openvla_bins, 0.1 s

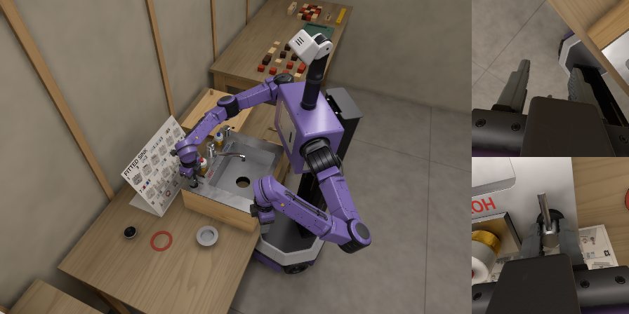R -192 106 1389, 3 66 75, -42 69 -59, 23. L 94 237 1111, 0 65 76, -20 -74 64, 51. Base. Camera 1323, 0 -65 -76

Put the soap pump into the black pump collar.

128 128 128 128 128 128 102 128 128 128 128 128 128 138 128 128 128
